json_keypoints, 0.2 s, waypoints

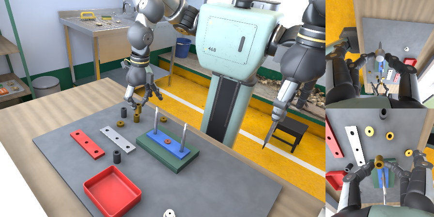R 520 -123 137, 0 0 -100, -100 10 0, 19, tips 0 -21 145, 23 81 144, 0 16 146, -23 89 140. L 514 289 295, 0 -1 -100, 99 -10 1, 20, tips 0 20 144, 23 -78 145, 0 -18 146, -23 -78 145. Base. Camera 997 300 532, -70 -47 -54, -60 80 8
{"right": {"points": [520.9, -123.2, 256.9, 539.8, -125.3, 136.8, 501.0, -121.4, 137.0], "thumb": [0.0, -20.7, 144.7], "index": [23.0, 80.7, 144.2], "middle": [0.0, 16.0, 146.4], "ring": [-23.0, 88.8, 140.2]}, "left": {"points": [513.7, 290.2, 415.4, 534.2, 287.0, 295.6, 494.2, 291.1, 295.3], "thumb": [0.0, 20.3, 144.4], "index": [23.0, -77.9, 144.8], "middle": [0.0, -17.6, 146.4], "ring": [-23.0, -78.0, 144.7]}, "base": [0.0, 0.0, 0.000]}

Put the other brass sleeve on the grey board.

{"right": {"points": [520.2, -131.0, 206.1, 532.1, -132.5, 86.1, 507.8, -130.1, 86.1], "thumb": [0.0, -13.3, 141.9], "index": [23.0, 80.3, 144.4], "middle": [0.0, 4.0, 141.6], "ring": [-23.0, 89.2, 140.1]}, "left": {"points": [513.7, 290.2, 415.8, 526.8, 288.0, 295.9, 501.6, 290.5, 295.8], "thumb": [0.0, 7.6, 139.6], "index": [23.0, -78.8, 144.6], "middle": [0.0, 1.2, 138.7], "ring": [-23.0, -78.8, 144.6]}, "base": [0.0, -0.1, 0.000]}
